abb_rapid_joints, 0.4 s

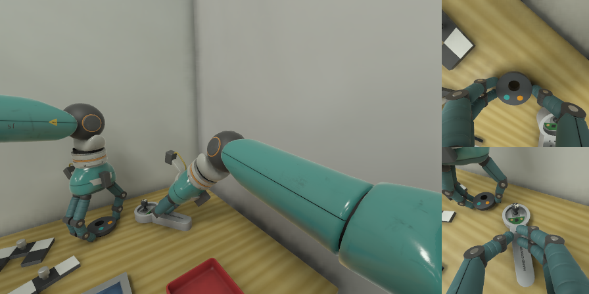R joints 60 -4 -26 48 48 -55 52, 572 175 824, 27 66 -70, 93 -37 1, 3, tips 0 -11 145, 12 9 146, -12 10 147. L joints 63 49 -59 65 -105 81 9, 542 310 797, -2 1 -100, 95 -30 -2, 53, tips 0 34 145, 12 -36 147, -12 -36 147. Torso joints 487. Base. Camera 199 7 1090, 95 8 -29, 8 -100 0
T_ROB_R: MoveAbsJ [59.8,-4.1,-25.9,47.9,48.2,-54.5,52.3], vmax, fine, tool0;
T_ROB_R: g_MoveTo 3.3;
T_ROB_R: Set_thumb [0.0,-10.9,145.2];
T_ROB_R: Set_index [11.5,9.5,146.4];
T_ROB_R: Set_middle [-11.5,9.6,146.7];
T_ROB_L: MoveAbsJ [63.1,48.6,-59.4,64.5,-104.6,80.9,9.2], vmax, fine, tool0;
T_ROB_L: g_MoveTo 52.9;
T_ROB_L: Set_thumb [0.0,34.4,145.2];
T_ROB_L: Set_index [11.5,-35.7,146.7];
T_ROB_L: Set_middle [-11.5,-35.5,146.7];
Set_torso [486.8];
Set_base [0.0,0.0,0.0];

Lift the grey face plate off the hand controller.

T_ROB_R: MoveAbsJ [60.3,-4.5,-25.7,45.7,48.7,-53.9,51.2], vmax, fine, tool0;
T_ROB_R: g_MoveTo 12.4;
T_ROB_R: Set_thumb [0.0,-10.8,145.2];
T_ROB_R: Set_index [11.5,8.8,146.6];
T_ROB_R: Set_middle [-11.5,27.6,151.7];
T_ROB_L: MoveAbsJ [63.7,48.3,-59.6,63.8,-104.7,81.3,8.9], vmax, fine, tool0;
T_ROB_L: g_MoveTo 53.7;
T_ROB_L: Set_thumb [0.0,35.5,145.2];
T_ROB_L: Set_index [11.5,-36.7,146.8];
T_ROB_L: Set_middle [-11.5,-36.5,146.8];
Set_torso [485.4];
